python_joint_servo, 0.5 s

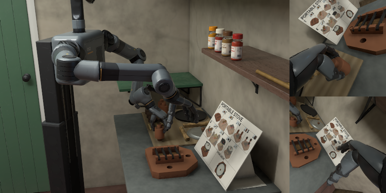R joints 59 76 -60 91 110 -52 -35, 631 -292 315, 0 0 -100, 58 81 0, 96, tips 17 -13 122, 29 106 123, 6 107 125, -18 107 121. L joints 32 60 -88 117 -6 -58 97, 430 133 83, 1 0 -100, -100 9 -1, 46, tips 16 -14 124, 26 -76 125, 6 -75 125, -13 -42 58. Torso joints 816. Base. Camera 888 -1569 845, -29 91 -31, 96 29 -3
right.servo_j([1.028, 1.320, -1.056, 1.585, 1.917, -0.912, -0.609])
right.gripper.move(0.096)
right.move_thumb(0.017, -0.013, 0.122)
right.move_index(0.029, 0.106, 0.123)
right.move_middle(0.006, 0.107, 0.125)
right.move_ring(-0.018, 0.107, 0.121)
left.servo_j([0.565, 1.051, -1.542, 2.046, -0.105, -1.006, 1.695])
left.gripper.move(0.046)
left.move_thumb(0.016, -0.014, 0.124)
left.move_index(0.026, -0.076, 0.125)
left.move_middle(0.006, -0.075, 0.125)
left.move_ring(-0.013, -0.042, 0.058)
torso.move(0.816)
base.move(0.000, 0.000, 0.000)

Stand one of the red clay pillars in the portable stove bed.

right.servo_j([1.028, 1.318, -1.055, 1.581, 1.919, -0.913, -0.611])
right.move_index(0.029, 0.106, 0.124)
left.servo_j([0.718, 1.010, -1.486, 2.194, 0.119, -1.185, 1.588])
left.gripper.move(0.031)
left.move_thumb(0.020, -0.044, 0.118)
left.move_index(0.025, -0.060, 0.122)
left.move_middle(0.006, -0.059, 0.120)
left.move_ring(-0.013, -0.042, 0.057)
